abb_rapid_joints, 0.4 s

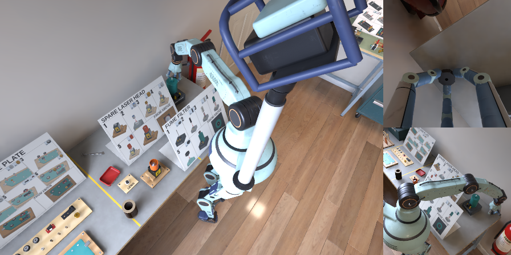R joints 46 76 47 7 49 -148, 484 -498 21, 9 -4 -100, -14 99 -5, 27, tips 0 -21 146, 18 11 146, -18 11 147. Torso joints 318. Base. Camera 72 664 1121, 13 -58 -80, -95 -29 6
MoveAbsJ [45.7,75.7,47.2,7.0,49.0,-147.9], vmax, fine, tool0;
g_MoveTo 26.5;
Set_thumb [0.0,-21.3,146.0];
Set_index [18.4,10.5,146.0];
Set_middle [-18.5,10.6,146.6];
Set_torso [318.2];
Set_base [0.0,0.0,0.0];

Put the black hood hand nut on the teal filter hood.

MoveAbsJ [45.7,75.4,47.4,7.0,49.1,-147.9], vmax, fine, tool0;
g_MoveTo 11.5;
Set_thumb [0.0,-5.5,137.9];
Set_index [-2.6,-1.1,133.8];
Set_middle [3.1,-2.1,133.1];
